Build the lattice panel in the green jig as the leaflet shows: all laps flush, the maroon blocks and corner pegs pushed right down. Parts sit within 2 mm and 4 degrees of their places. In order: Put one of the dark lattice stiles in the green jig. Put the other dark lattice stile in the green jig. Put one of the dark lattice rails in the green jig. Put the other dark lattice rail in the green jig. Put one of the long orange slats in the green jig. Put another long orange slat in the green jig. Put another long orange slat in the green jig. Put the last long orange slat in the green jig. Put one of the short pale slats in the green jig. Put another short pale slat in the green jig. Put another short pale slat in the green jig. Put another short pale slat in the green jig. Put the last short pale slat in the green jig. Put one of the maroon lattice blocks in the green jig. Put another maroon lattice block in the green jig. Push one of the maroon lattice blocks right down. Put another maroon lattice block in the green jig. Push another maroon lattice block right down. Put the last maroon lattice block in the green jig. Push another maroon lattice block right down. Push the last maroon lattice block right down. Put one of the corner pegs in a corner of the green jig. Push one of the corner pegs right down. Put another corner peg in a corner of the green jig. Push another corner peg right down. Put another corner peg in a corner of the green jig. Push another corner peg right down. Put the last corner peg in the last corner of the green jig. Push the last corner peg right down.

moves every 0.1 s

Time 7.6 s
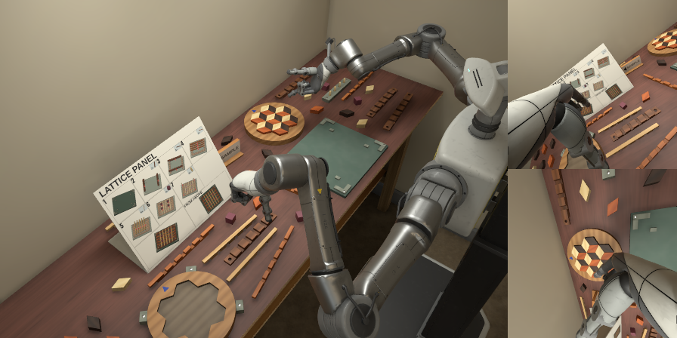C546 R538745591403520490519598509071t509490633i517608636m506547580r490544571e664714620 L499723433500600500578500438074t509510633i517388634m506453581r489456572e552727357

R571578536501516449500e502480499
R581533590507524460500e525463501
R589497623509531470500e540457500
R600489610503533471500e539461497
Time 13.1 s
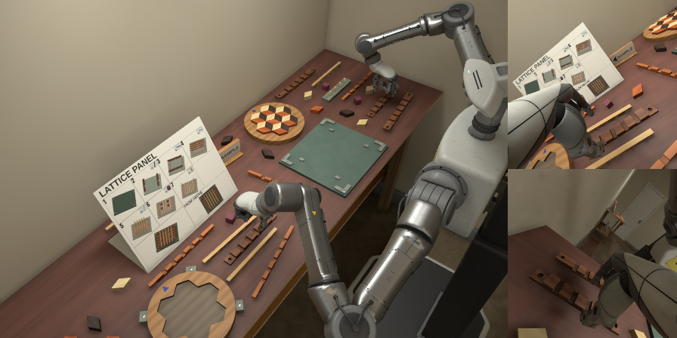C546 R637779631505600497579494438033t513516634i517584636m506547580r490544571e685694619 L499762450497600502578503438033t513483634i517416636m506453581r489456572e555744358

Rt500502500i499496500 L500544518t500498500i499503500
Rt500501500i499497500 L500539516501500502500t500499500
Rt500501500i500497500 L500528512t500499500i500502500
Rt500503500 L501517507t500497500i501506499
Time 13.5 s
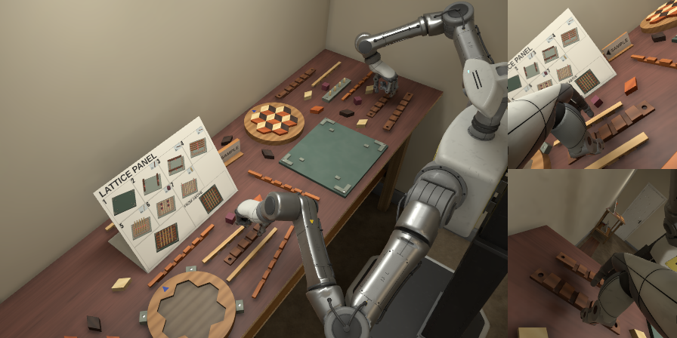C546 R637779631504600497579494438029t513519634i516581636m507547580r490544571e685694619 L498777456496600502578505438029t513481634i516419636m506454580r489456572e555754361

Rt500506499i501492499m500500499 L501507503t501485498i502517497m500500497r500500497
Rt500501500i500499500m500500501 Lt500499500i500499500m500499500r500500499
Rm500500501 Li499494501r500500501
Rm500500501 Li499491501r500500502
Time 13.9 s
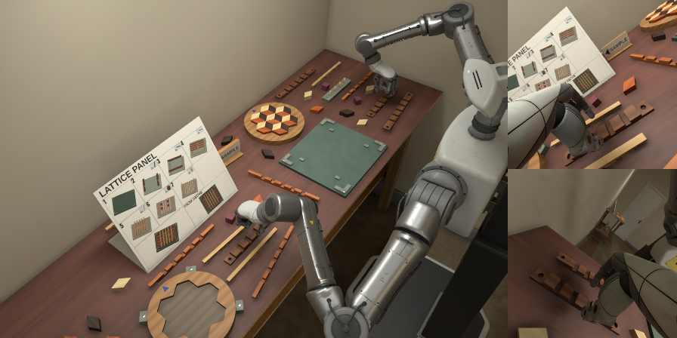C546 R637779631504600497579494438026t514521634i517580636m507547580r490544571e685694619 L498779457496600503578505438025t514477634i516420635m507453580r489456571e555755362

Lr500500501
hold
L501499499
L501499498
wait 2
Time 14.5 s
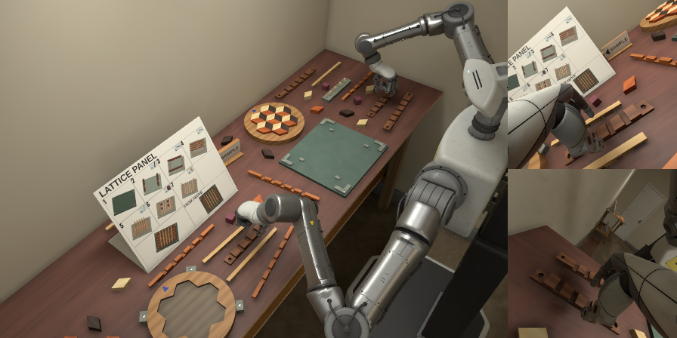C546 R637779631504600497579494438027t514521634i517580636m507547580r490544571e685694619 L498778456496600503578505438027t514479634i516420635m506453580r489456572e556755362

hold
R502506499500501501500t501504500i500495500
R502513499t501506500i500494500
R502517499i500494500
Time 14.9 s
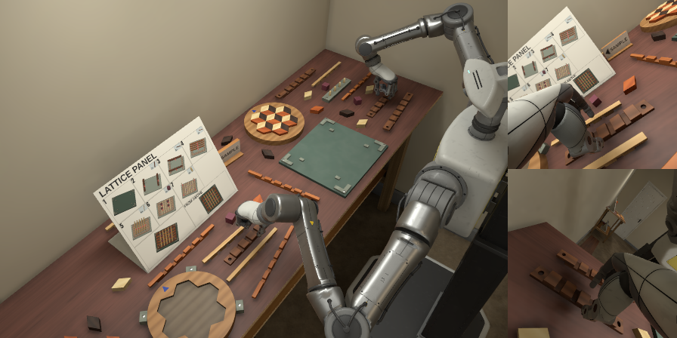C546 R637783631504600497578495438020t514525634i517576636m507547580r490544571e685695619 L498778456496600503578505438027t514479634i516420635m506453580r489456572e556755362

R501517499t501505500i500493500
R501513500t501504500i500493500
R501508500t501504500i500493499
R501503499t501504500i500499499
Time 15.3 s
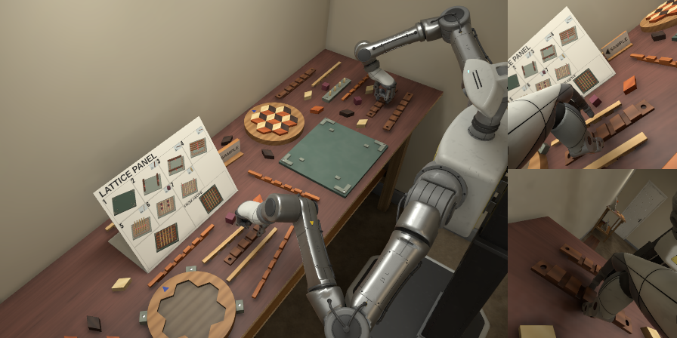C546 R637788631504600496578495438014t515528634i517570636m507547580r490544571e684698620 L498778456496600503578505438027t514479634i516420635m506453580r489456572e556755362

R501501499t500509498i501489497m500500499
R501501500t502526491i504473490m500500497r500500497
Rt505541482i508459479m500500496
Rt505544478i509456475r500500497
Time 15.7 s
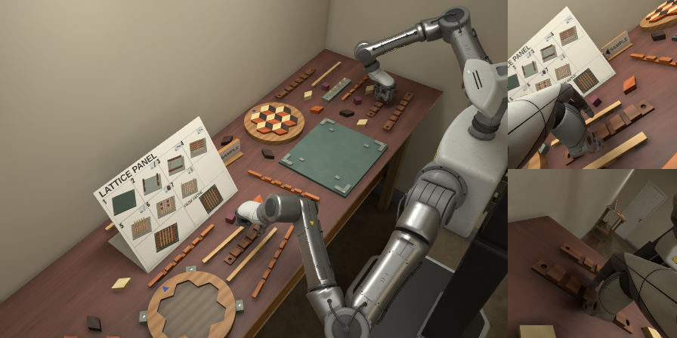C546 R637788631504600497578495438011t515531634i516568635m507547577r490544568e684699620 L498779456496600503578505438027t514479634i516420635m506453580r489456572e556755362

R501498500t505544478m500500497r500500497
R501490499t505543479i509456475m500500497r500500497
R501480499t505542479i509454474m500500497r500500497e501490498
R499471497500502500500t505541480m500500497r500500497e501486497
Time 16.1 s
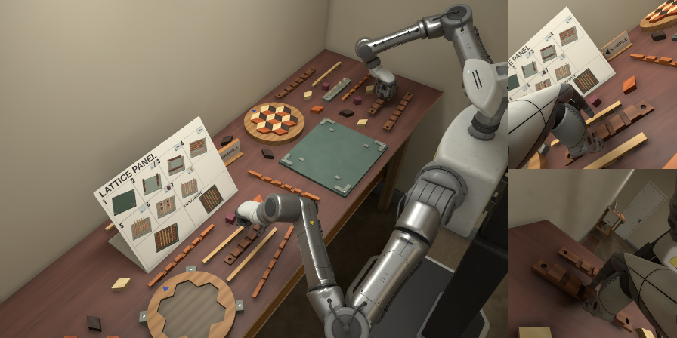C546 R637782631504600497578495437010t516533633i517570635m507547574r490544565e685696620 L498778456496600503578505438027t514479634i516420635m506453580r489456572e556755362

R496468493500505500500t505541480m500500497r499501497e502487497
R492476488500509500500t504541480m500500497r499501497e499491498
R489486484500513500500t504541480m500500497e496492498
R486493480500516500500t504541480m500500497r500501498e494495499 L501499500
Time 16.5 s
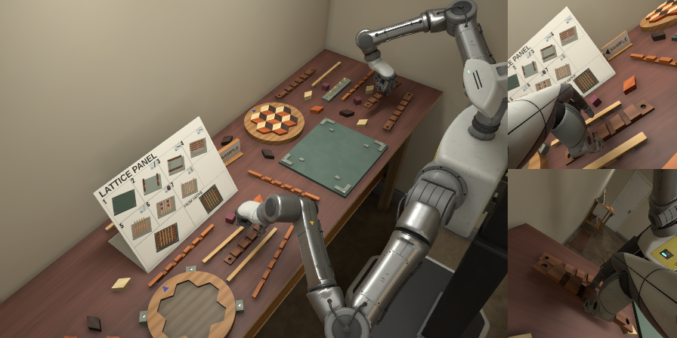C546 R633774625503600497567496426010t516533633i517570635m507547570r489545562e686691618 L498778456496600503578505438027t514479634i516420635m506453580r489456572e556755362

R484497478499518500500t504541480m500501498
R484499477499519500500t504541480m500501498r500502499
R484500477499519500500t504541480m500501499
R484500477499519501500t504541480
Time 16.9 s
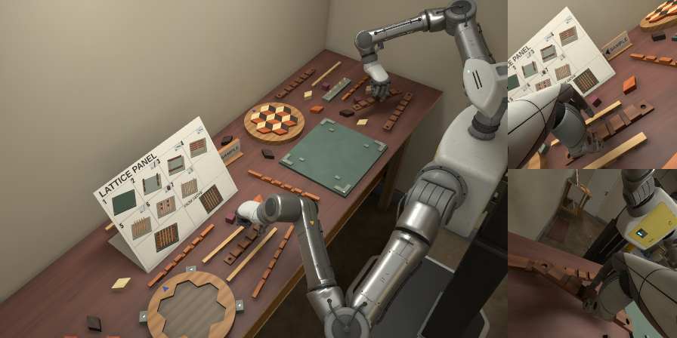C546 R626773615503600496544495410010t516533633i517570635m507548568r489547560e685690618 L498778456496600503578505438027t514479634i516420635m506453580r489456572e556755362

R484499477500518501500t504541480
R484499477500518501500t504541480e499497499
R484499478499519501500t504541480e499496499
R484500477499519501500t504541480
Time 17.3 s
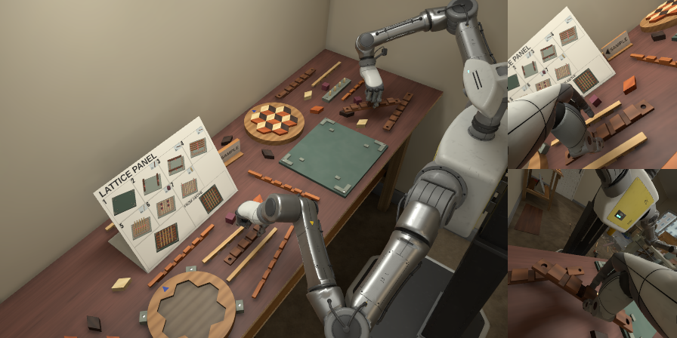C546 R618773605501600495517495402010t516533633i517570635m507548568r489547560e686689618 L498778456496600503578505438027t514479634i516420635m506453580r489456572e556755362

R484499477499519501500t504541480
R484499478499518501500t504541480
R484499478500518501500t504541480
R484499477500519501500t504541480e500494498
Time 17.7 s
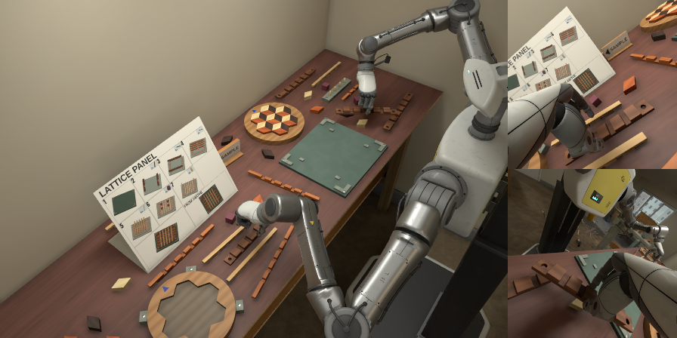C546 R610773595500600495490495401010t516533633i517570635m507548568r489547560e687688617 L498778456496600503578505438027t514479634i516420635m506453580r489456572e556755362

R484499477500519501500t504541480e500493498
R484499477499519501500t504541480e499494498
R484500477499518501500t504541480e498493498
R484500477500518501500t504541480e496492497
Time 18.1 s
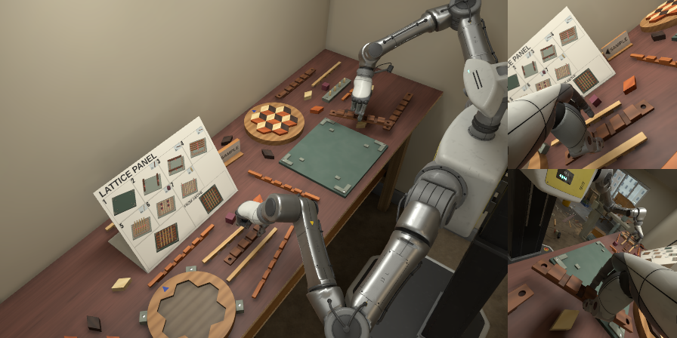C546 R603773585499600495463495407010t516533633i517570635m507548568r489547560e686684616 L498778456496600503578505438027t514479634i516420635m506453580r489456572e556755362

R484500477501518501500t504541480e494490496
R485501479500517502500t504541480e493489496
R487503481500516502500t503541480e489487495
R491507486500512501500t503541480e487491496
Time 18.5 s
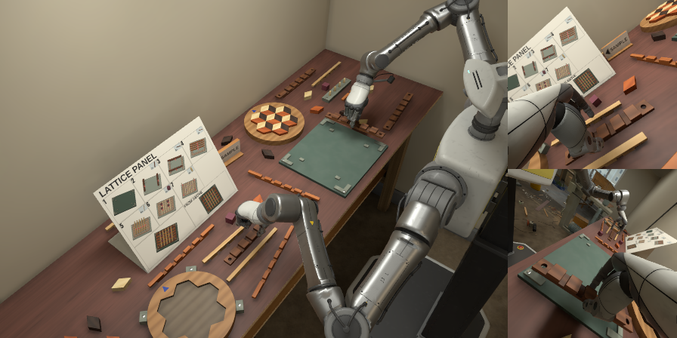C546 R596775577497600496441495419010t516533633i517570635m507548568r489547560e682679614 L498778456496600503578505438027t514479634i516420635m506453580r489456572e556755362

R495511491500507501500t503541480e488496498
R499512496t503541480e491502501
R501509499t503541480e495505502
Rt503541480e497503501
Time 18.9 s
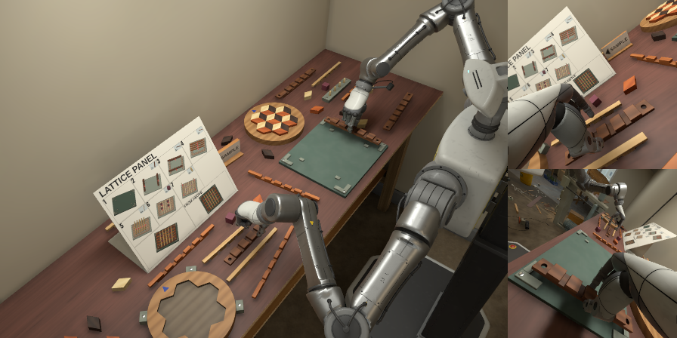C546 R595779575497600496438495422010t516533633i517569635m507548568r489547560e679678614 L498779456496600503578505438027t514479634i516420635m506453580r489456572e556755362

R501501500t503541480
Rt503541480
Rt503541480
Rt503541480
R501501500499501501500t503541480
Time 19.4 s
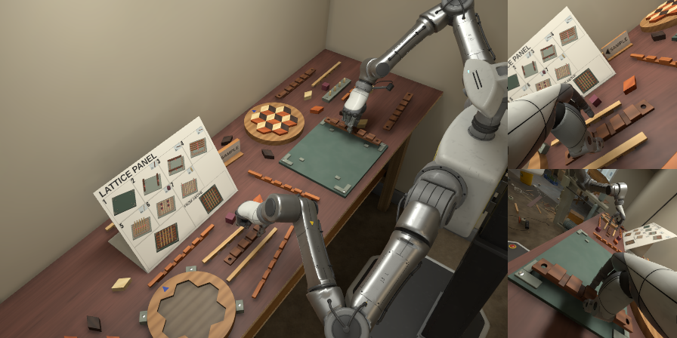C546 R595780575496600496438495422010t516533633i517570635m507548568r489547560e678678614 L498779456496600503578505438027t514479634i516420635m506453580r489456572e556755362

R501503501498501502500t503541480i509453473
R501504501t503541480
R501504501t503541480
R501504500500500501500t503541480
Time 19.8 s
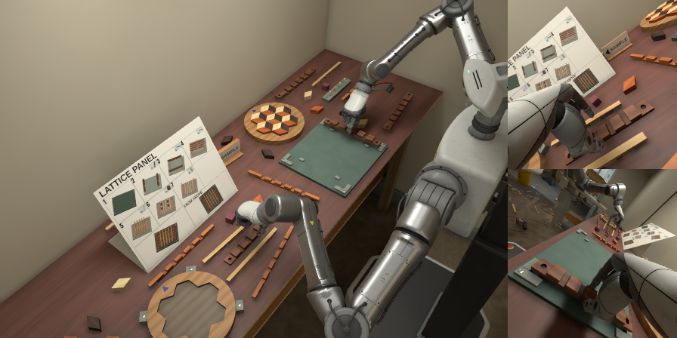C546 R595782576495600494438492422010t516533633i517569635m507548568r489547560e679681615 L498778456496600503578505438027t514479634i516420635m506453580r489456572e556755362

R501504499t503541480
R501504499t503541480
R501504500t503541480
R501504500t503541480
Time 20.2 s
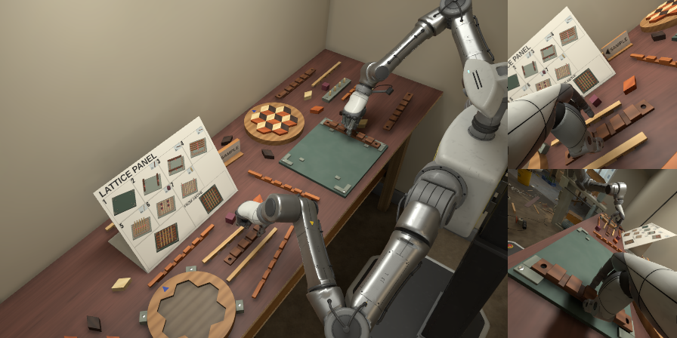C546 R595784576494600495438492422010t516533633i517569635m507548568r489547560e678682615 L498778456496600503578505438027t514479634i516420635m506453580r489456572e556755362

R501504500t503541480
R501503500t503541480
R501502500t503541480
Rt503541480
R501502500t503541480
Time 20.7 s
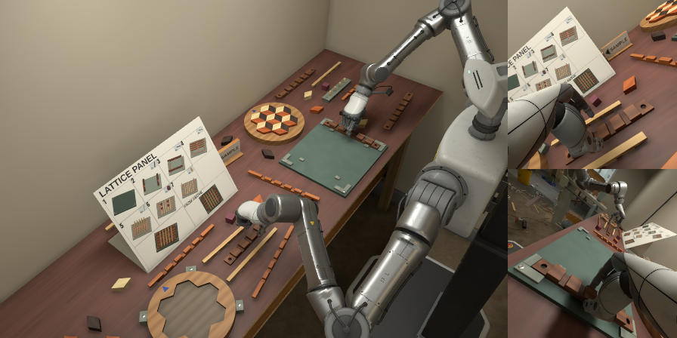C546 R595785576494600495438492422010t516533633i517570635m507548568r489547560e678683616 L498778456496600503578505438027t514479634i516420635m506453580r489456572e556755362

Rt503541480
R501499500t503541480
Rt503541480
Rt503541480
Rt503541480
Rt503541480
Rt503541480
R501500500t502537484i508457477 Lt500499500
Rt500518494i503479493 L501504500t501495500i500503500
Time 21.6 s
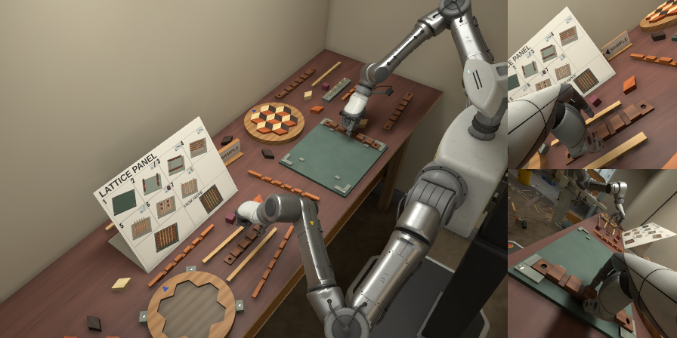C546 R595785576494600495438492422010t516532633i517569635m507548568r489547560e678683616 L498778456496600503578505438027t514479634i516420635m506453580r489456572e556755362

R501499500t500499500i500500501 L500510500i500504500
Ri500501500 L500515500t501496500
R501500500i500501500 L500518500t501496500i500504500
Rt500500499i500500499 L501515500i500504500
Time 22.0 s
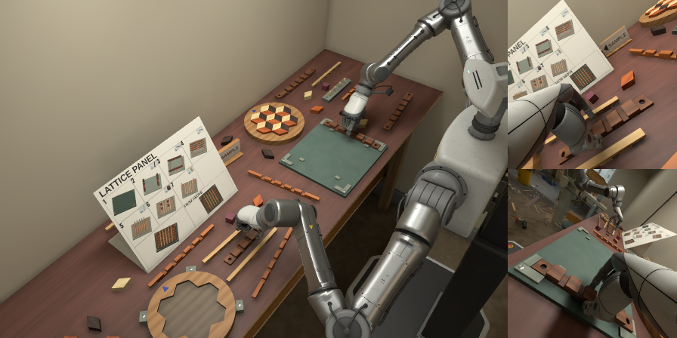C546 R595785576494600495438492422014t515530634i517572636m507548568r489547560e678683616 L498785456496600503578505438020t515473634i517423635m506453580r489456572e558759362

Rt500499500i500501500 L501510500t500497500
R501497499t499494500i500505500m500500502r500499502 L501505500t500497500i499504500
R501495499t499491500i500510499m500499506r500498505 Lt500497500i499504500
R501491500t499492500m500499506r500499506 L501500500t501497500i500504500
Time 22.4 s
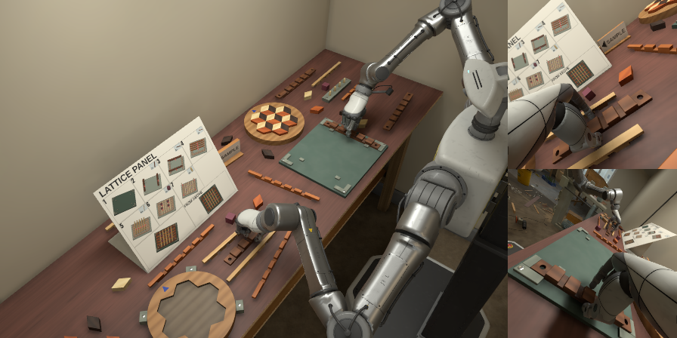C546 R595784576494600495438492422021t514525634i517577636m507548570r489546562e678682615 L498788456496600503578505438014t515470634i516427635m507453580r489456572e559761362

R501488500i499504500m500500507r500499506 L501500500t500499500i500502500
R500484503500501499500m500500506r500499505 Lt502481494i503519494m500500498r500500498
R497481508499504499500m500500505r500498504 L501498500t504465485i506535484m500500496r500500497
R493483516498508499500t500500501m500500503r500499503 L501492500t505456478i508542477r500500497
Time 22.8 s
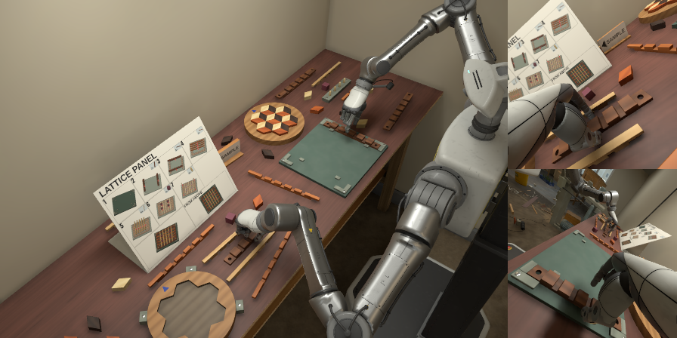C546 R594777577495600494436492424028t514520633i516581636m507547578r489544569e682680615 L498788456496600503578505438011t516468634i517430635m507453578r489456570e559761362

R489489525498512498500e499495498 L501482500t505458479m500500497r500500497
R486496532497515497500 L503473503500501500500t505458479i507542478m500500497r500500497
R482498536497518496500m500500501 L505467506500504500500t505458479m500500497r500500497
R482499538497518497500 L510472513500508500500t505459479i508543477m500500497r500500497
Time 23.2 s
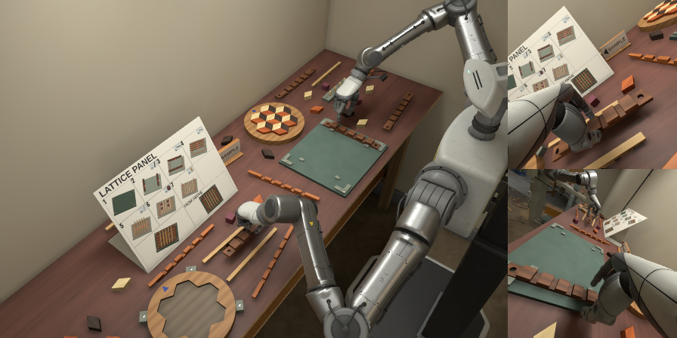C546 R587774590498600491420493440027t514521634i516581636m507547580r489544571e681679615 L499778458496600503576505436009t516466633i517429635m507452574r489456566e555755362

R483499538496518498500 L515482520500512500500t505459479m500500497r500499497
R483500538496519498500e493509503 L520492524500516500500t505459479m500500497r500499497
R483500538496519498500 L522496527500518500500t505459479m500500497r500499497
R483500538496518498500 L523499529501518499500t505459479m500500497
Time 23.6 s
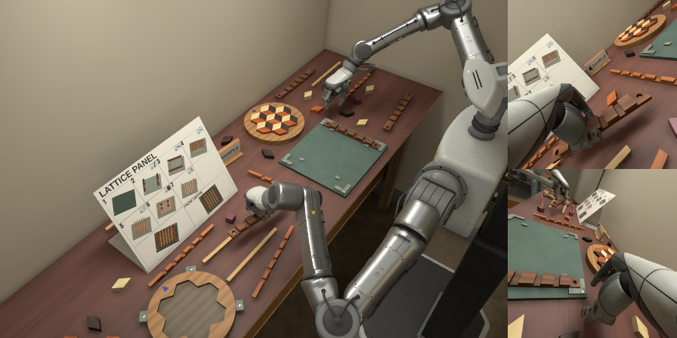C546 R579774607498599484406493465027t514521634i516581636m507547580r489544571e678683616 L506774468496600503560505420009t516466633i516429635m507452570r489455562e549750365

R482499538497518499500e489510503 L523499529501518499500t505459479m500499497r500499498
R483500538497519499500 L523499528501519500500t505459480
R484500538496519499500 L524499528501519500500t505459480r500498499
R483499538496518500500 L524500529500518499500t505459479
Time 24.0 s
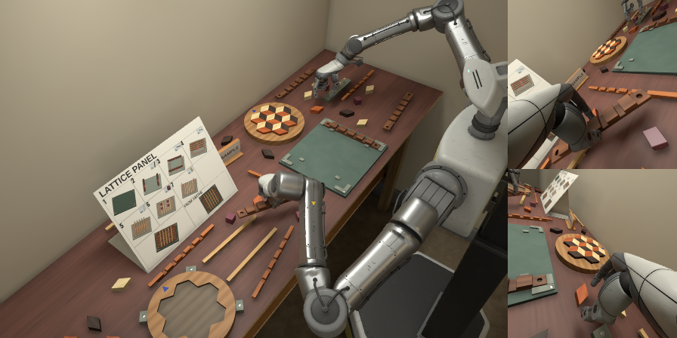C546 R571774624496597478400494493027t514521634i516581636m507547580r489544571e673687617 L516774481497600504536505407010t516466633i516429635m507451567r489454560e543750372

R483499538496518501500 L524499529500518499500t505459479e483509524
R483500538496519501500 L525499528501519500500t505459479
R483500537496519501500 L525499528501519500500t505459479
R483499537496519501500 L525499528501519499500t505459479
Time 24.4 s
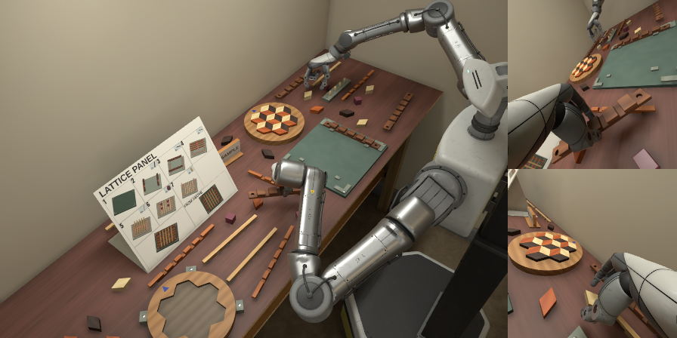C546 R563774640489595473402494521027t514521634i516581636m507547580r489544571e666691617 L526774493498600504509504401010t516466633i516429635m507451567r489453560e536753383

R483499537496519501500 L525499528501518499500t505459480
R483499537497519502500e479517500 L525499528500518499500t505459480
R483500537497518502500 L525499528500519499500t505459480
R485502535497517502500 L526499527501519500500t505459480
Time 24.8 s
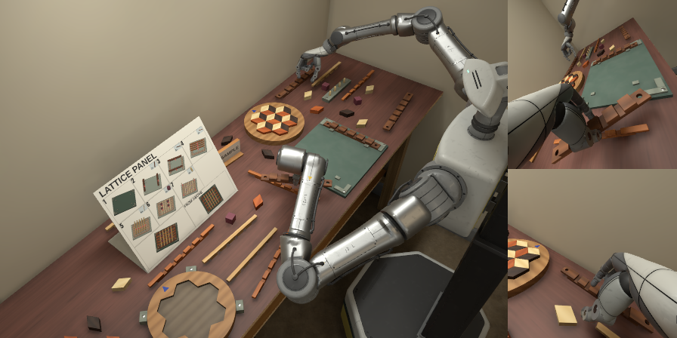C546 R555774657479593470412495547027t514521634i516581636m507547580r489544571e657697616 L537774506501600504481504402010t516466633i516429635m507451567r489453560e529755397

R486505532497517503500 L526500527501518500500t505459480
R489508524498513503500 L526499527500518499500t505459480
R493511515499508501500 L526499527500518499500t505459480
R497509507501505501500 L525500525501517500500t505459480
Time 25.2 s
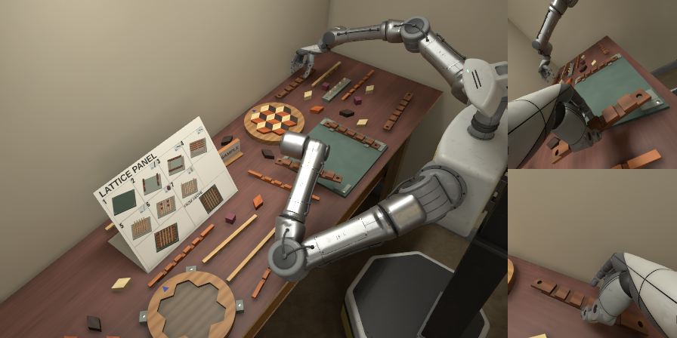C546 R550778668471591470422496563027t514521634i516581636m507547580r489544571e649705615 L548774518502600503455504411010t516466633i516429635m507451567r489453560e525757414

L523501522501516500500t504459480e497508537
L518505516500512500500t504459480
L511510510500508500500t504459480
L505512505t504459480
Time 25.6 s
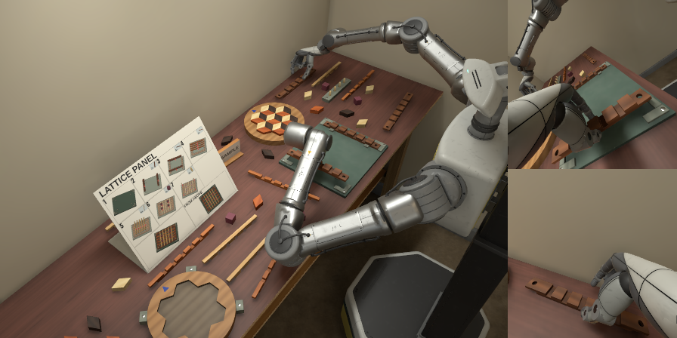C546 R549779669470591472424495565027t514521634i516581636m507547580r489544571e649705615 L556777525502600503439504421010t516466633i516429635m507451567r489453560e524760426

L502510501501501499500t504459480
L501505499t504459480
L501501499t504459480
Lt504459480
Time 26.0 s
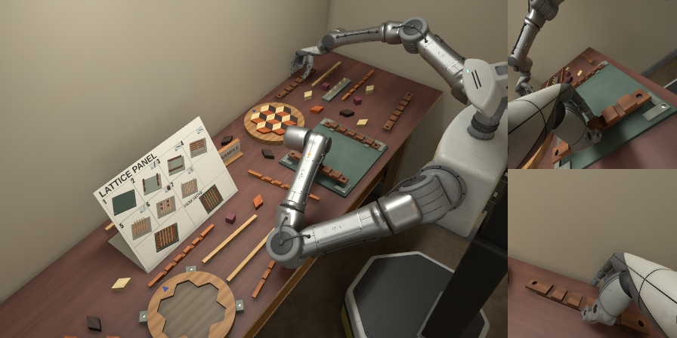C546 R549779669470591472424495565027t514521634i516581636m507547580r489544571e649705615 L556780526503600504438505422010t516466633i516429635m507451567r489453560e525762426

Lt504459480
Lt504459480
Lt504459480
Lt504459480
R501497497 Lt504459480
Lt504459480
Lt504459480
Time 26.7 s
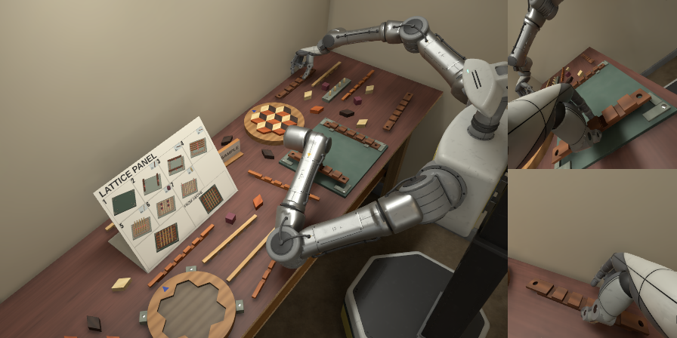C546 R549779668470591472424495565027t514521634i516581636m507547580r489544571e649704615 L556780526503600504438505422010t516466633i516429635m507451567r489453560e525762426

Lt504459480
Lt504459480
L500500499t504459480
L499501498501501500500t504459480
L498501497t504459480
L499503498t504460480
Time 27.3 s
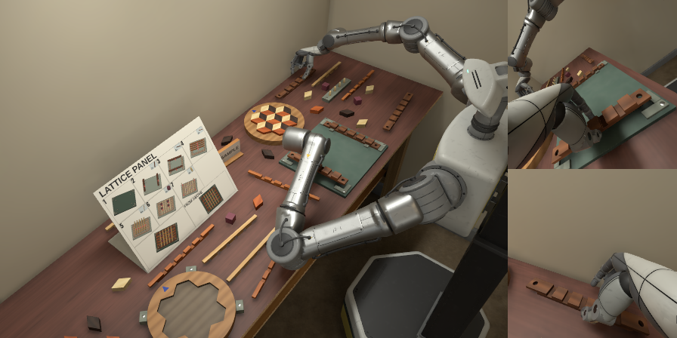C546 R549779668470591472424495565027t514521634i516581636m507547580r489544571e649704615 L555781526504600504438506422010t516466633i516429635m507451567r489453560e525762425

L500504499t504460480
L500504499t504459480
L500505499t504459480
L501505499t503460480
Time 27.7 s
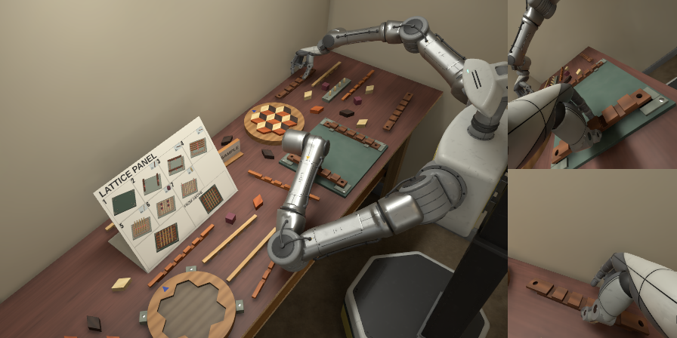C546 R549779668470591472424495565027t514521634i516581636m507547580r489544571e649704615 L555783525504600504438506422010t516466633i516429635m507451567r489453560e526763424

L501504500t503460480
L501504500t503460480
L501504499t503459480
L501504499t503459480
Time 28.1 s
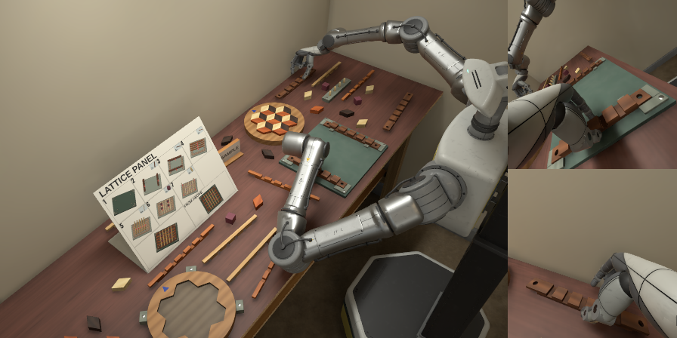C546 R549779668470591472424495565027t514521634i516581636m507547580r489544571e649704615 L555785526504600504438506422010t516466633i516429635m507451567r489453560e527764424

Lt503460480
L500501499t503460480
Lt503460480
R500499499 Lt503460480i509544476
Lt503460480
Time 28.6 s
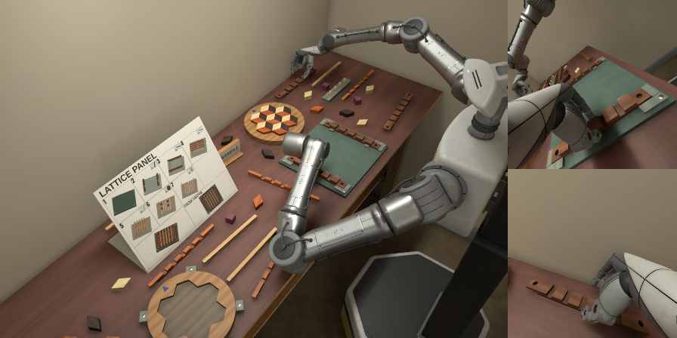C546 R549779668470591472424495565027t514521634i516581636m507547580r489544571e649704615 L555786526503600505438506422010t516466633i516429635m507451567r489453560e527765423

Lt503460480
R501501499t500503500i500496500 Lt503460480
R501507499t501506500i500494500 Lt503460480
R501513499i500494500 Lt503460480
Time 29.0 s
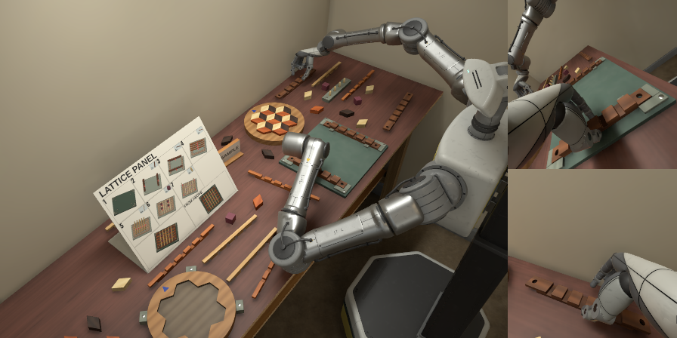C546 R549781668470591472424495565022t514524634i516577636m507547580r489544571e649706615 L555786526503600505438506422010t516466633i516429635m507451567r489453560e527765423

R500517500t501505500i500494500 Lt503460480
R501517500499500500500t501505500i500494500 Lt503460480
R501513499t501505500i500494500 Lt503460480
R501507499t501505500i501493500e491507496 Lt502460480
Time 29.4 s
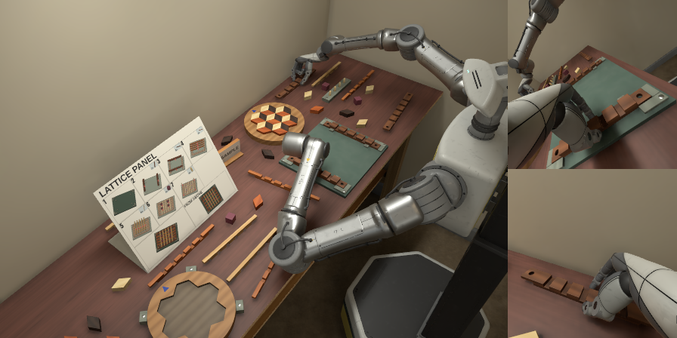C546 R549788669470591471424495565014t515529635i516571636m507547580r489544571e647712615 L555786526503600504438506422010t516466633i516429635m507451567r489453560e527765423

Rt500503499i500495499e491503497 Lt502460480
Rt502521493i504478492m500500498r500500498 Lt502460480
Rt504537484i507464482m500500496r500500497 Lt502460480
Rt506546477i509457475 Lt502460480
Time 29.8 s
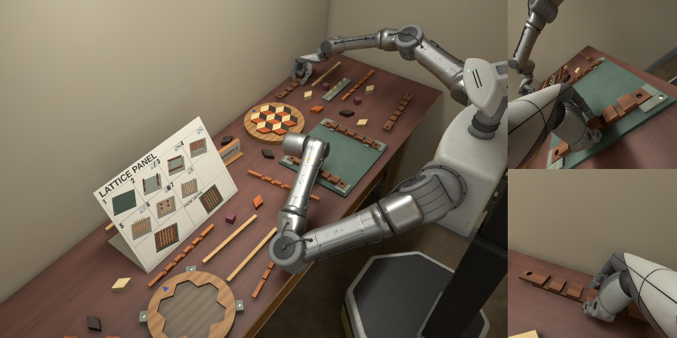C546 R549788669470591471424495565011t515531634i517568635m507547577r489544569e646712614 L555786526503600505438506422010t516466633i516429635m507451567r489453560e527764423

R501496499t506545478i508458477m500500497r500500497 Lt501472489i505531487
R501488499t506545477i509458476m500500497r500500497 L501500499t500493498i501508498
R501477497t506544478m500500497r500500497 L501500499500501500500t500501500i499500500
R502467494501498500500t505543479i509455475m500500497r500501497 Li499499500
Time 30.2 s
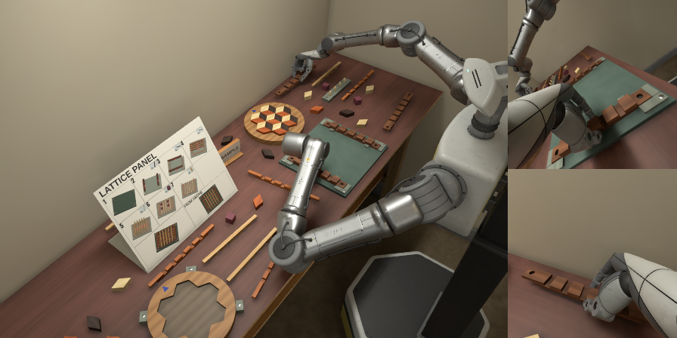C546 R549782668470591471424495564010t516533633i516570635m507548574r489544565e647708614 L555786526504600504437506422013t516468633i517427635m507451567r489453560e527764423

R504463490501494500500t505542479m500500497r500501497 Li499499500
R507469483500489499500t505542479m500500497r500501497 Lt500500499
R509477477499485500500t505542479m500500497r500501497 L501499499t500503500i499497500
R511482473499483500500t505542479m500500497 L501496499t498509500i499493500m500501505r500502504
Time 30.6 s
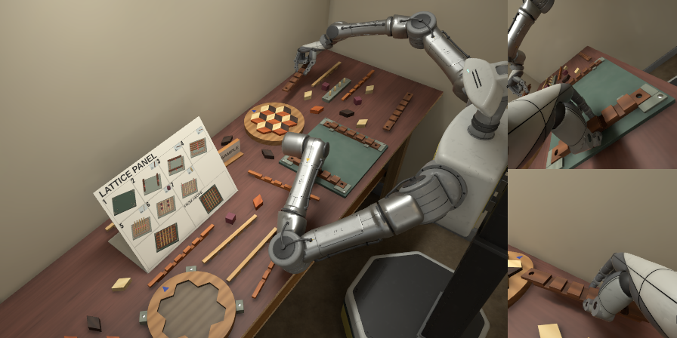C546 R553770661476591467414495550010t516533633i517570635m507548570r489545561e654701616 L555786525504600504437506423016t515470633i516425635m507451568r489453560e527764423

R512486471500482500500t505542479m500501497r500501498 L500493499m500501506r500503507
R511488470500481500500t505542479r500501499 L500489499t499505501i500497500m500500506r500503507
R511490471499480500500t505542479 L499484498500499500500i500501500m500500507r500501506
R511491471499480500500t505542479 L496479494500497500500i500502500m500500506r500500504
